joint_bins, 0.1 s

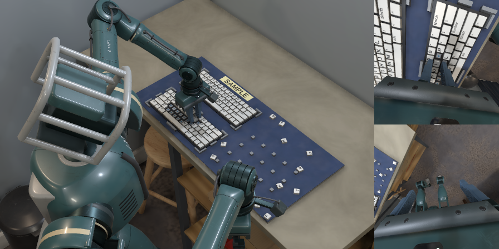R joints 120 41 -95 108 -63 97 -111, 390 -146 289, 0 0 -100, 0 -100 0, 110. L joints 31 111 -63 122 91 -56 -34, 252 478 34, -1 0 -100, -76 -65 0, 21. Torso joints 371. Base. Camera 385 -846 1395, -8 68 -72, 100 4 -7

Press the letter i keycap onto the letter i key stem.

128 128 128 128 128 128 128 255 128 128 128 128 129 128 128 49 128 128 128 128
